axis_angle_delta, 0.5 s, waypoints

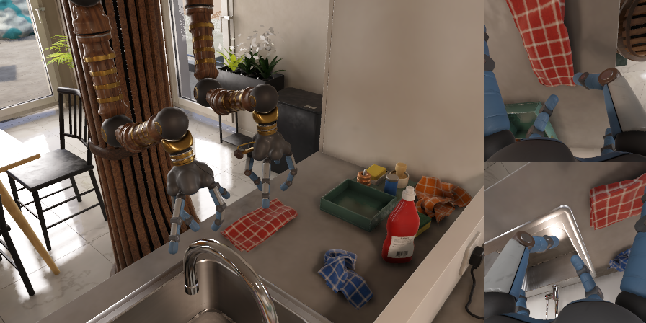R 601 -361 1017, 31 -2 -95, 92 26 29, 39, tips 0 -30 179, 146 0 157, 0 29 179, -146 0 158. L 622 -66 996, 12 -1 -99, -89 -44 -10, 48, tips 0 34 179, 146 0 157, 0 -33 179, -146 0 157. Base. Camera 1223 -991 1686, -54 69 -48, 80 60 -3

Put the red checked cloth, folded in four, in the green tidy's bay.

right position: 2.5 -3.6 1.8; rotation: -0.28 0.23 0.93 8.8; gripper: 3.9; thumb: 0.0 0.0 0.0; index: -0.1 0.0 0.0; middle: 0.0 -0.1 0.0; ring: -0.1 0.0 0.0
left position: 1.2 -5.4 -1.0; rotation: -0.06 0.10 0.99 34.0; gripper: 4.8; thumb: 0.0 0.0 0.0; index: 0.0 0.0 0.0; middle: 0.0 0.0 0.0; ring: 0.0 0.0 0.0
base: 0.0 0.0 0.0
